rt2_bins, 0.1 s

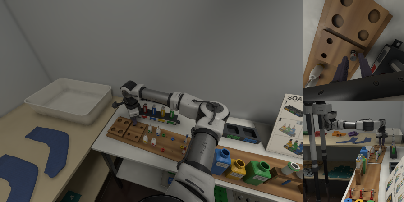R 710 209 862, 1 0 -100, 85 52 0, 25. Base. Camera 253 16 1427, 75 15 -65, 19 -98 0

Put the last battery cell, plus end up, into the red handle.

0 128 128 128 128 128 128 254 128 128 128
